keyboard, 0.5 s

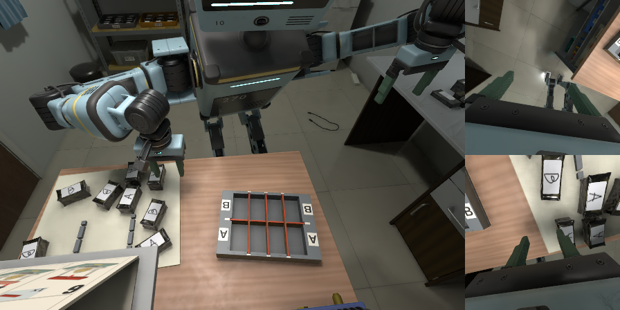R -176 508 379, 0 100 -1, -100 0 -4, 55. L 431 347 507, 0 100 0, -96 0 -29, 110. Base. Camera 595, 0 76 65, 100 0 0

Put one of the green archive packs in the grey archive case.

R> a52 f11 w24 q1
